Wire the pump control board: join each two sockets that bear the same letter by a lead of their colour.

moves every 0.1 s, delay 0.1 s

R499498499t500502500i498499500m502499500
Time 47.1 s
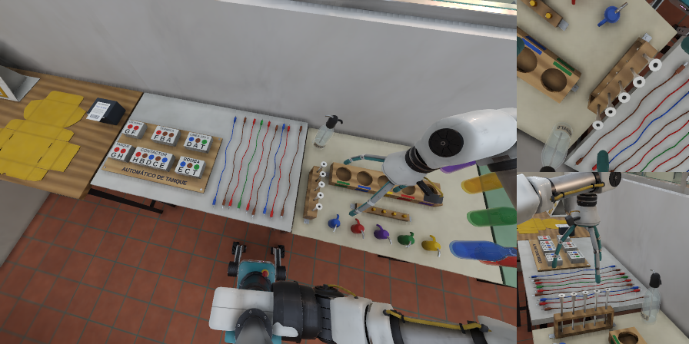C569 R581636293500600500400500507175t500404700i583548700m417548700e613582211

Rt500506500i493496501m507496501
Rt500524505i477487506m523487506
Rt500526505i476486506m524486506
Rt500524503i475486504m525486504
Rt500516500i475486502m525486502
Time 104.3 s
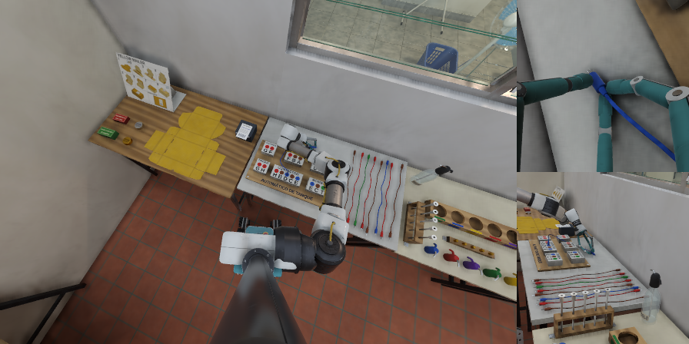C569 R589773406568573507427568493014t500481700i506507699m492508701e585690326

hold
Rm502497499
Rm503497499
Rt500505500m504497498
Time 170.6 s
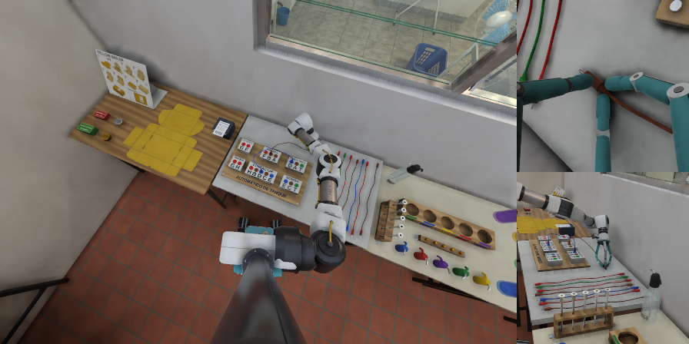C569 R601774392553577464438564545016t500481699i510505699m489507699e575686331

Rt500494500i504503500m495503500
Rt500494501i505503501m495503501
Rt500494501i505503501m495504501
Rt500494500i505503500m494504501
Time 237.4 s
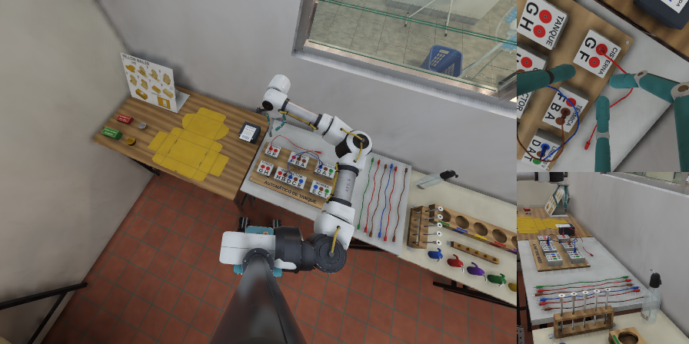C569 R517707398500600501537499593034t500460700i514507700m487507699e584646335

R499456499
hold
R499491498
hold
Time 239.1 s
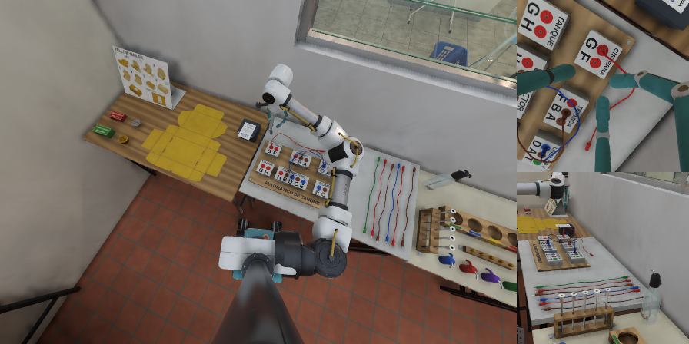C569 R517696392500600500537500593034t500460700i514507700m487507699e580652332

R499521499e497542507
R499516498e497537507
R499507498
hold
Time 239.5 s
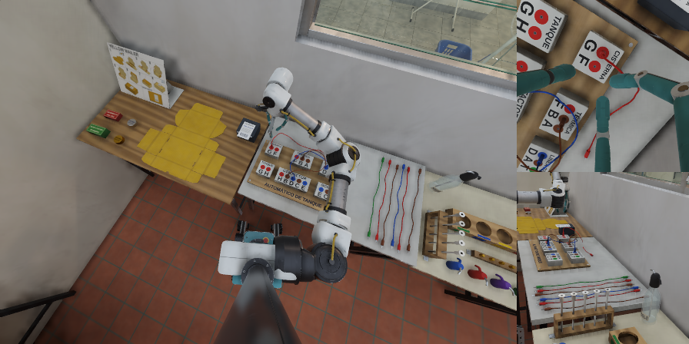C569 R517694386500600500537500593034t500460700i514507700m487507699e579656329

hold
R498499498
hold
hold
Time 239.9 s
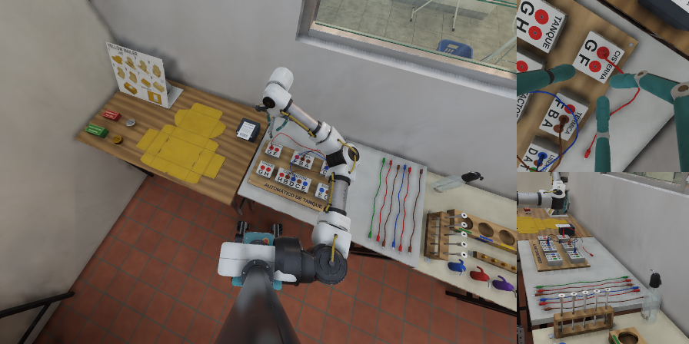C569 R517693386500600500537500593034t500460700i514507700m487507699e579657329

hold
R512499499501498500500e515492495
R526499499501494500500e528482490
R545498499500486500500e543472482
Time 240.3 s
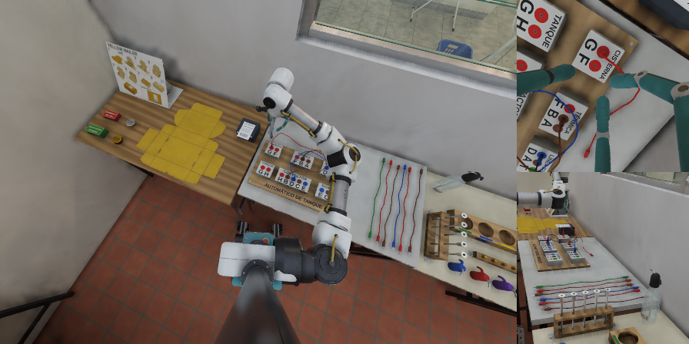C569 R519694386501600500536500593034t500460700i514507700m487507699e580656328

R557498498499477500500e550467475
R566498499499471500500e550464471
R570498499499467500500e547469469
R572499499499466500500e543475468
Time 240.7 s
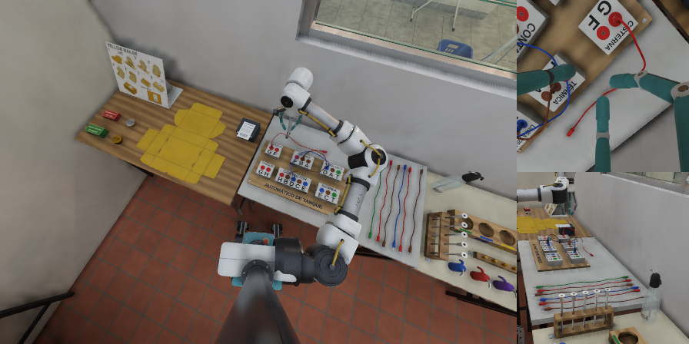C569 R537693386501600500511500599034t500460700i514507700m487507699e594646321

R572501499499465500500e539487469
R572505500499465500500
R571509499499464500500
R569519499499464499500
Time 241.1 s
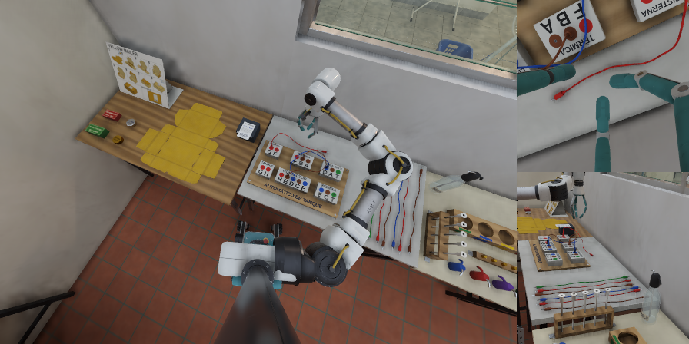C569 R561695387500600499472501596034t500460700i514507700m487507699e607640312

R565528499499464499500
R557540499499464499500
R549549499499465499500e517522485
R537558499499465498500e513524487
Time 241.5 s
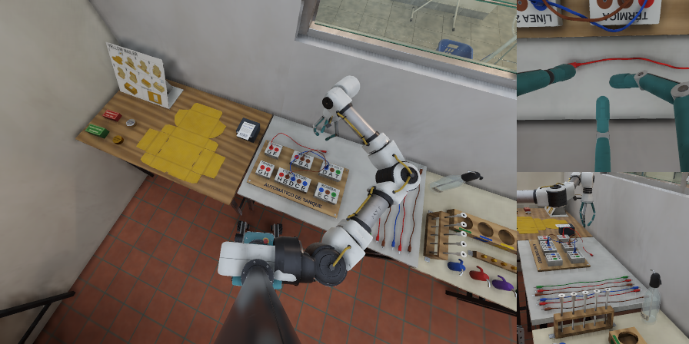C569 R582705387501600498437502577034t500460700i514507700m487507699e616646305

R527564499500465498500e510526490
R515567499500467498500e505532495
R508566499500472499500
R503558499500481499500
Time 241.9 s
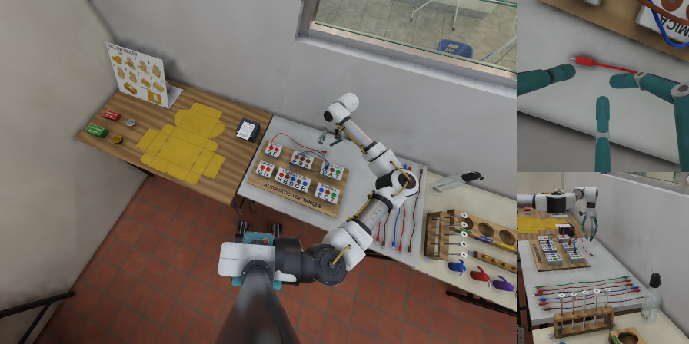C569 R591726387503600498412504548034t500460700i514507700m487507699e619653301

R501546499
R499529499
hold
hold
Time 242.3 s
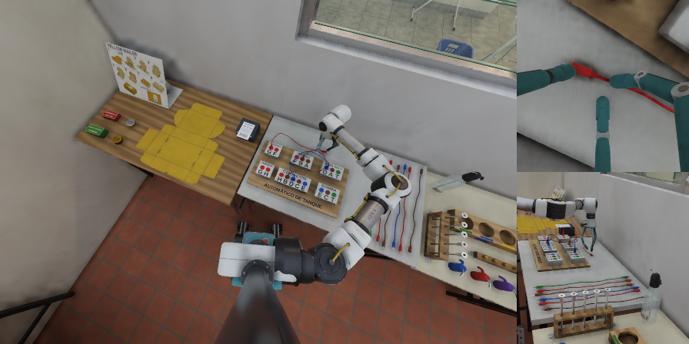C569 R591741387504600499407504536034t500460700i514507700m487507699e619661300

hold
hold
R502501498500497500500
R506505497500493500500
R509509497500490500500
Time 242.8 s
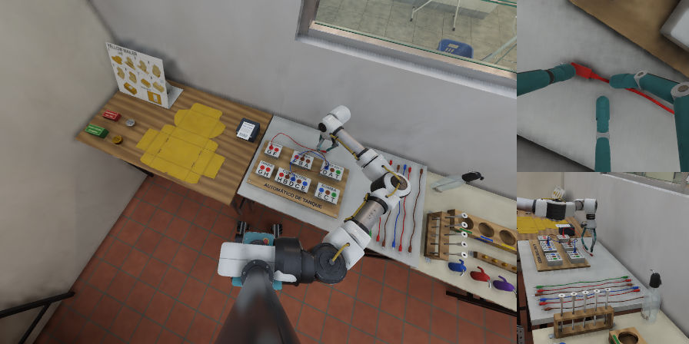C569 R592742387504600499407504536034t500460700i514507700m487507699e619662300

R509510497500488500500
R507511497500491500500
R504510498500494500500
R502509498
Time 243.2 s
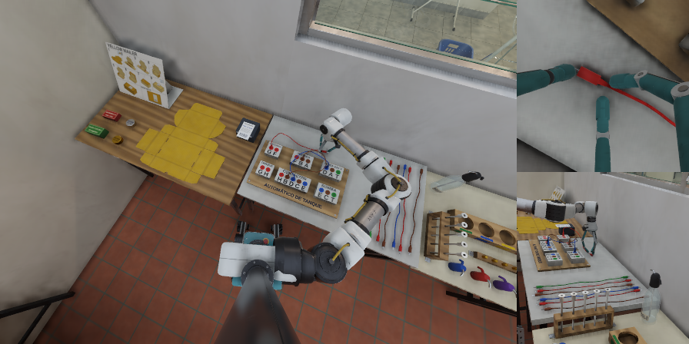C569 R595745386504600499403504525034t500460700i514507700m487507699e620663299

R500507499
R499504499
hold
hold
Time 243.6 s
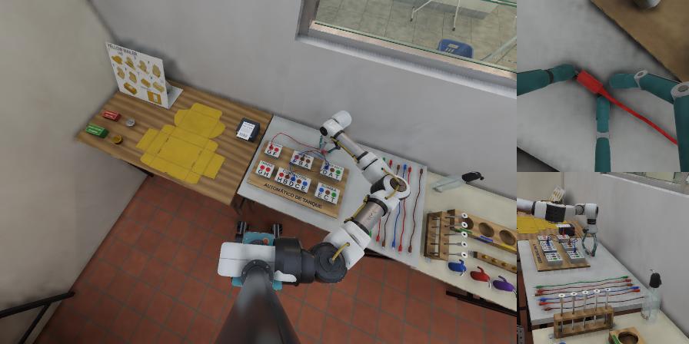C569 R595749386504600499403504523034t500460700i514507700m487507699e620664299

hold
hold
Rt500500499
hold
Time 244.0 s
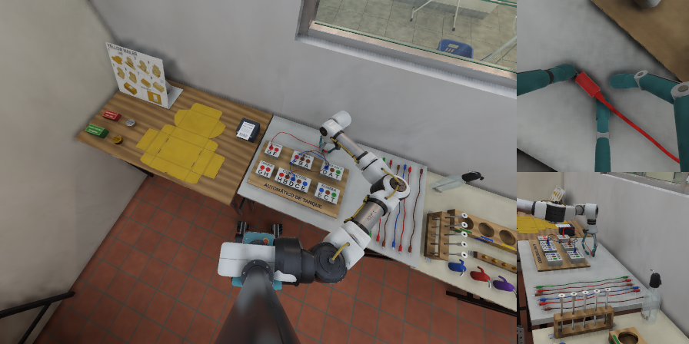C569 R595749386504600499403504523034t500460700i514507700m487507699e620664299

hold
Rt500500501i499501500
Ri499502500
Rt500501501i500501500
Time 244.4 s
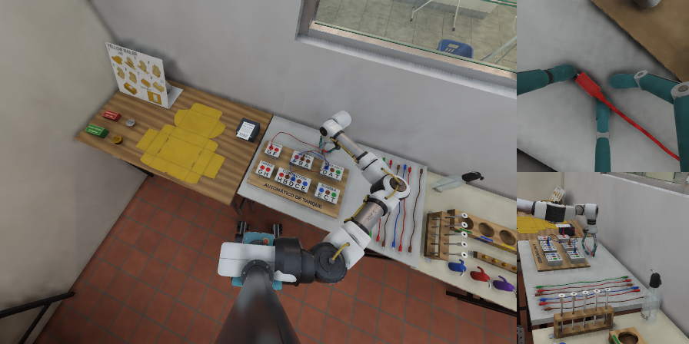C569 R595749386504600499403504523034t500460699i513507700m487507699e620664299

Rt500502501
hold
R499498499500501500500t500501500i500499500
R499499500500505500500t500500499
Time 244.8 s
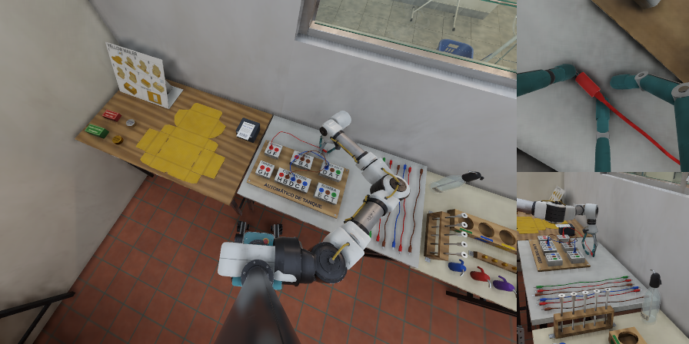C569 R595749386504600499403504523034t500460700i513508700m487507699e620664299

R500499502500510500500t500499499
R501499504501516500500t500498498
R502498505501519500500
R502498505500519500500i500501500
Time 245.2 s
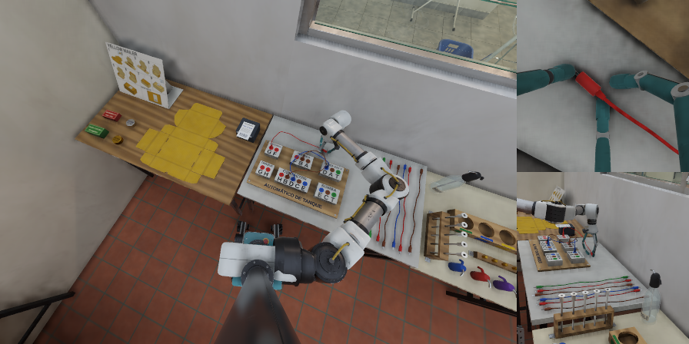C569 R596749387504600499405504531034t500459699i513507700m487507699e620665299

R502498505500517500500t500500501
R501498504500515500500t500502502
R501498502500512500500e496499505
R500498501t500503501
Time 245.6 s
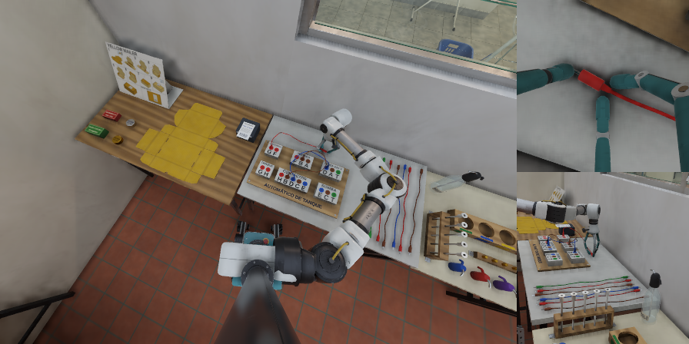C569 R597749388503600498413504550035t500459699i513508700m487507699e618665301

hold
Rt500501500i500499500
Rt500499499
Rt500498499
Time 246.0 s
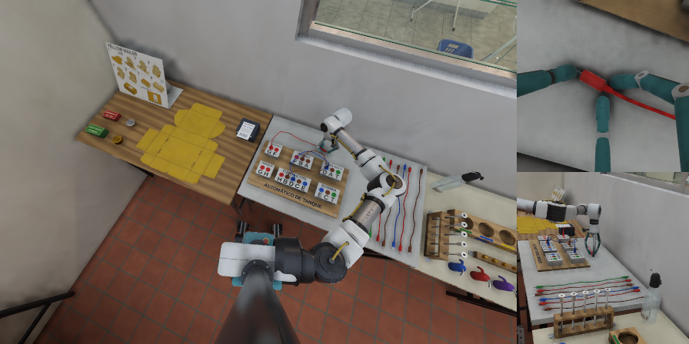C569 R597749389503600498417504555033t500461700i514508700m487507699e618665302

Rt500497499
Rt500498499
hold
Rt500501500
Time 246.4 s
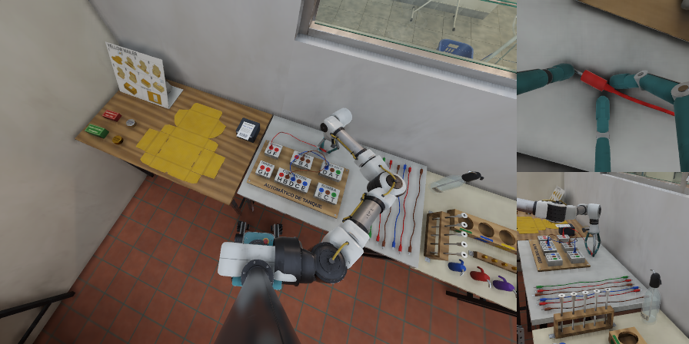C569 R597749389503600498417504555035t500458699i514507700m487507699e618665302

Rt500501501
Rt500501501
hold
Rt500501500
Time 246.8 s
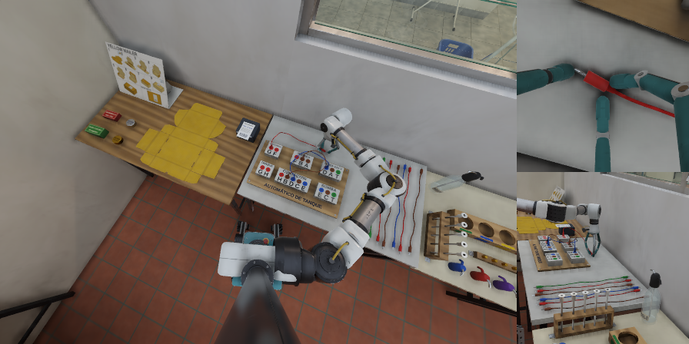C569 R597749389503600498417504555035t500459699i514507700m487507699e618665302

hold
hold
R498498498500496500500
R497498496500491500500
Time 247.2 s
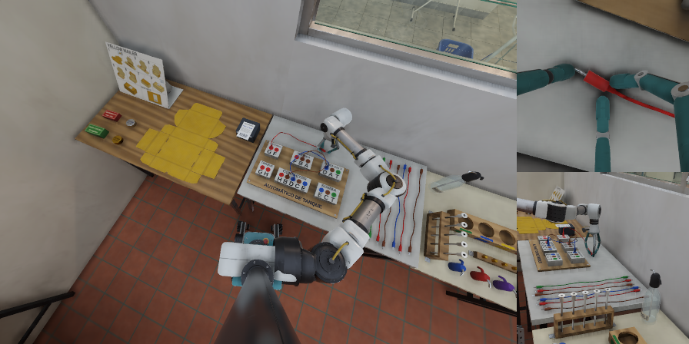C569 R597749389503600498417504555035t500459699i514507700m487507699e618665302

R497498494501486500500
R496498493501483500500
R497498493500482500500
R497498494500484500500
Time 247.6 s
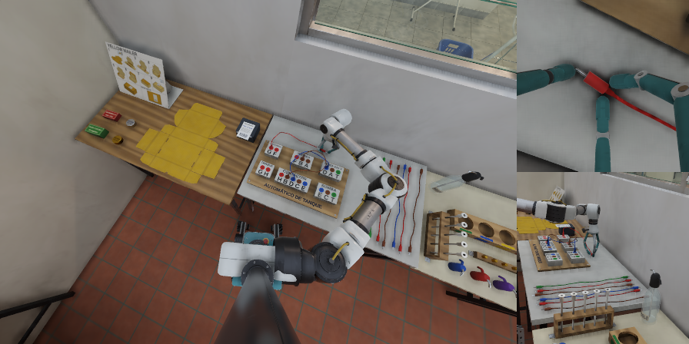C569 R596749388503600499410504544034t500460699i513507700m487507699e619665300

R498498495500487500500
R498498496500490500500
R498498497500493500500
hold
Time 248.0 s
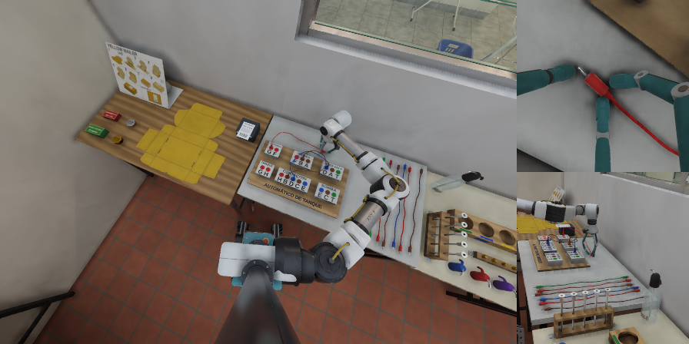C569 R596749386503600499404503529034t500460699i513507700m487507699e620665299

hold
hold
hold
R499497498500498500500
R499495498500496500500
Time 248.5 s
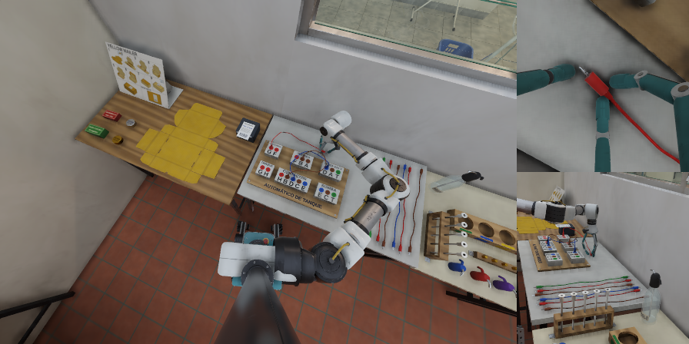C569 R595749386503600499403503526034t500460699i513507700m487507699e620665299

R499493498
R498492498
R498493499
R499495499
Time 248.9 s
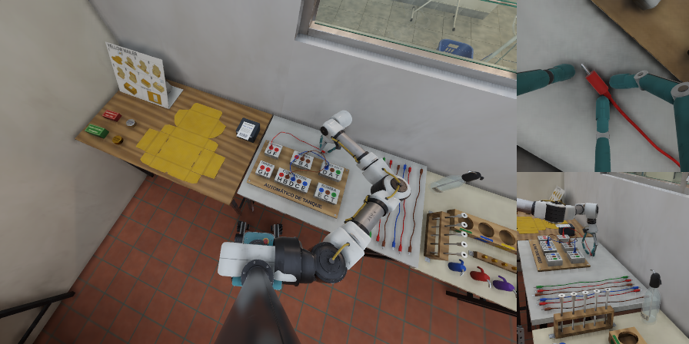C569 R595748386503600499403503522034t500460699i513507700m487507699e620664298

hold
hold
hold
hold
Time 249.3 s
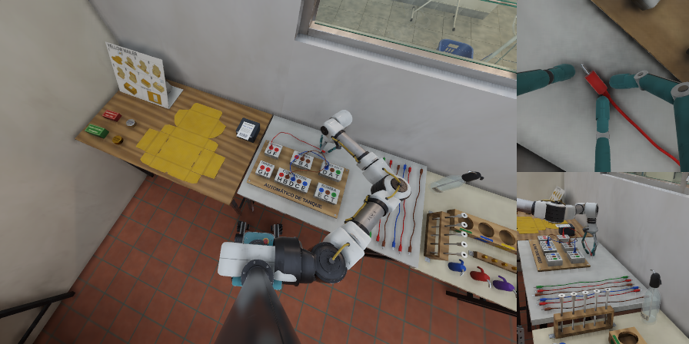C569 R595747386503600499403503522034t500460699i513507700m487507699e620664298

hold
hold
R498498500500507499500
R497498502500514499500
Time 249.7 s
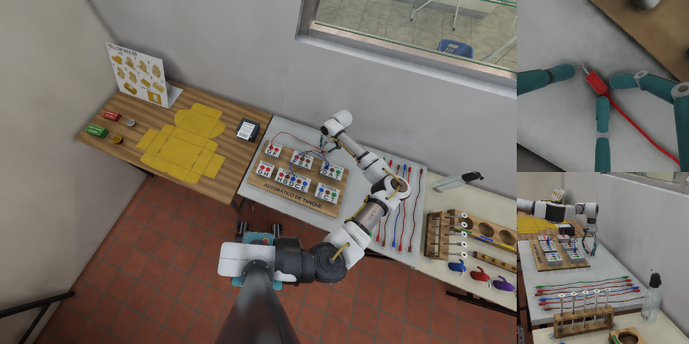C569 R595747386503600499403503522034t500460699i513507700m487507699e620664298

R496499503500520499500
R496499503500522500500e495500506
R497499503500523500500
R498499503501522500500
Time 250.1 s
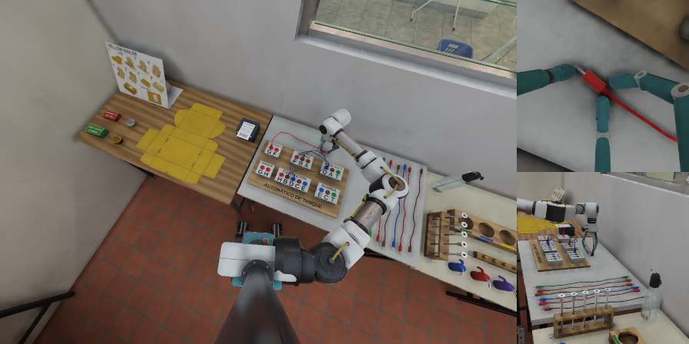C569 R595747387504600498410504543034t500460699i513507700m487507699e619664300

R497502502500516500500
R498504501500510500500
R498503500
hold
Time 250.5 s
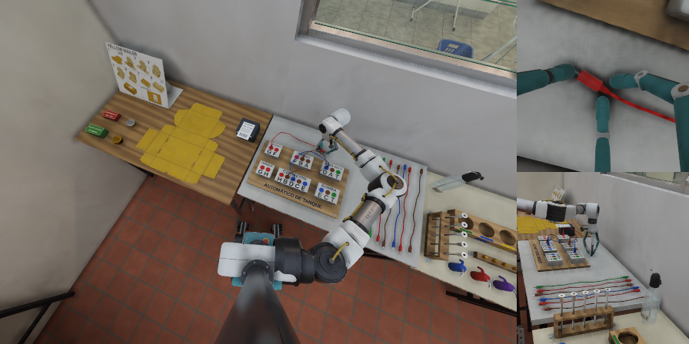C569 R594748388503600498419504558034t500460699i513507700m487507699e618664301

hold
Rt500501501
hold
hold
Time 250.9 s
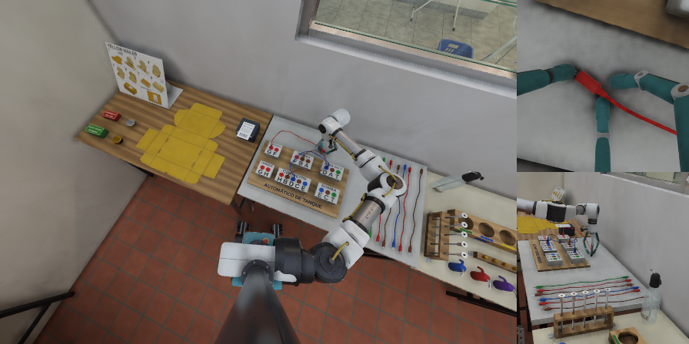C569 R594749388503600498419504559034t500460700i513507700m487507699e618665301

Rt500501500
Rt500501499
Rt500500499
Rt500499499
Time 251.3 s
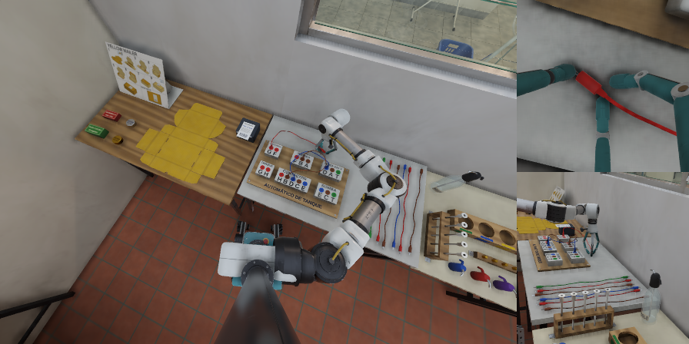C569 R594749388503600498419504559034t500460700i513507700m487507699e618665301

Rt500499499
hold
hold
Rt500500501
